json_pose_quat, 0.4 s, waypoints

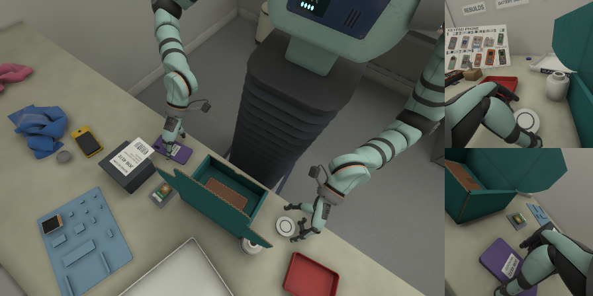R 402 -216 30, 0 4 -100, 99 11 0, 53, tips 13 -6 104, 12 85 105, 5 36 62. L 413 193 38, 39 -52 -76, -80 -60 0, 48, tips 13 2 104, 13 -81 106, 6 -36 62. Base. Camera 611 58 638, -42 -22 -88, -55 83 6
{"right": {"position": [0.402, -0.216, 0.030], "rotation": [0.013, -0.667, -0.745, -0.013], "gripper": 0.053, "thumb": [0.013, -0.006, 0.104], "index": [0.012, 0.085, 0.105], "middle": [0.005, 0.036, 0.062]}, "left": {"position": [0.413, 0.193, 0.038], "rotation": [0.154, 0.840, -0.419, 0.307], "gripper": 0.048, "thumb": [0.013, 0.002, 0.104], "index": [0.013, -0.081, 0.106], "middle": [0.006, -0.036, 0.062]}, "base": [0.000, 0.000, 0.000]}

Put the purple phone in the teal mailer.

{"right": {"position": [0.408, -0.231, 0.009], "rotation": [0.016, -0.670, -0.742, -0.011], "thumb": [0.012, -0.005, 0.105], "index": [0.012, 0.084, 0.105]}, "left": {"position": [0.416, 0.192, 0.011], "rotation": [0.153, 0.842, -0.416, 0.307]}}
